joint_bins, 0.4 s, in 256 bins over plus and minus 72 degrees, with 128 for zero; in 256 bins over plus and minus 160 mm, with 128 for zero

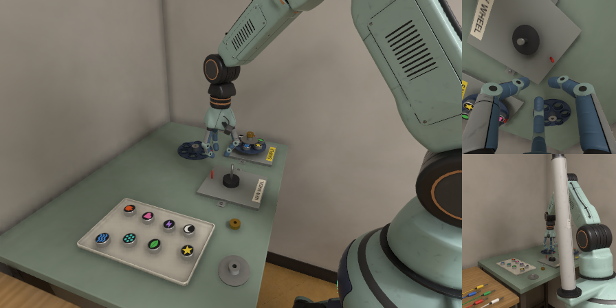R joints 14 28 98 3 46 -31, 483 -124 88, -1 0 -100, 96 27 -1, 36, tips 0 -26 147, 22 13 146, -23 13 146. Torso joints 269. Base. Camera 171 424 456, 38 -77 -51, -88 -47 7

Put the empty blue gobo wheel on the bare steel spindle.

131 148 95 128 141 208 65 128 128 128 128 128 128 128 128 128 128 128 128 128
